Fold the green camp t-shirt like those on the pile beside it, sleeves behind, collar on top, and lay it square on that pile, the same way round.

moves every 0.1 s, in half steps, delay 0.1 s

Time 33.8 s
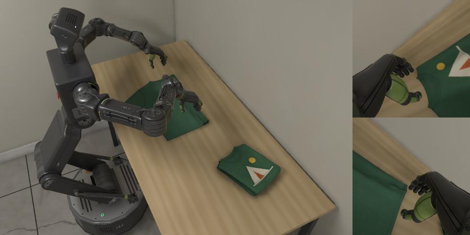C545 R506781547500600500591500541052t515513625i521580626m504580626r487580622l473583609e471716463 L463781644500600500409500459052t515487625i521420625m504420625r488419622l472417610e376734677

hold
hold
hold
R488502494 L488504494e500492500
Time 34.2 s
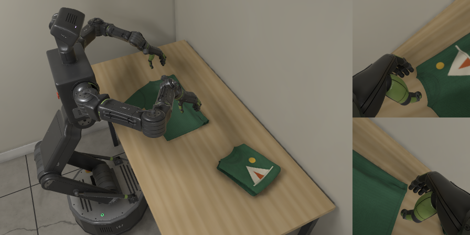C545 R506781547500600500591500541052t515513625i521580626m504580626r487580622l473583609e470717462 L462781644500600500409500459052t515487625i521420625m504420625r488419622l472417610e375734677

R476510487 L478510486e496496501
R467518481 L469516480
R465522478 L464524476
R462530477 L463530475
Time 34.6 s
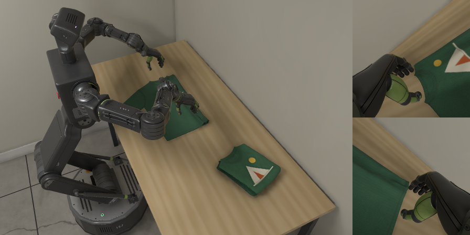C545 R502784545500600500591500541052t515513625i521580626m504580626r487580622l473583609e469718460 L459783642500600500409500459052t515487625i521420625m504420625r488419622l472417610e374734677

R462536477 L462536473
R464542479e491514484 L465542473
R467544481 L470546477
R471548486 L472548481
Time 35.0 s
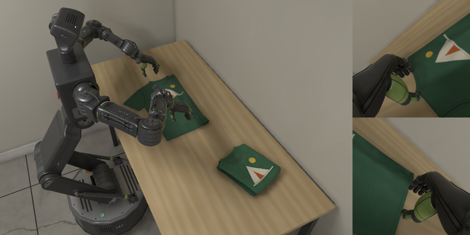C545 R494791540500600500591500541052t515513625i521580626m504580626r487580622l473583609e467721456 L451791636501600500409500459052t515487625i521420625m504420625r488419622l472417610e371738677

R476548487 L476550483
R483546490 L482548488
R488544494 L490544492
R493536497 L495536496
